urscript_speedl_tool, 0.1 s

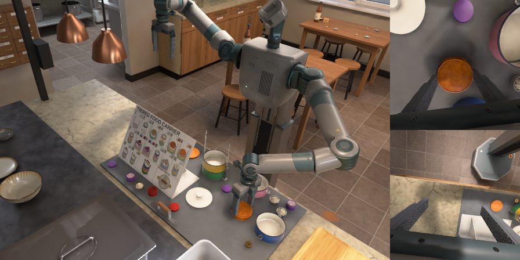R -146 643 1600, 0 100 0, 72 0 -69, 128. L 254 1055 880, 0 100 0, 79 0 61, 84. Base. Camera 1102, 3 59 81, 100 -4 0

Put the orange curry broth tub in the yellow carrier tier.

speedl(in_tool([0.000, 0.000, 0.000, 0.00, 0.00, 0.00]), a=5) # right
rq_move(0) # right
speedl(in_tool([0.102, -0.019, -0.104, 0.02, 0.02, -0.05]), a=5) # left
rq_move(95) # left
set_base([0.000, 0.000, 0.00])
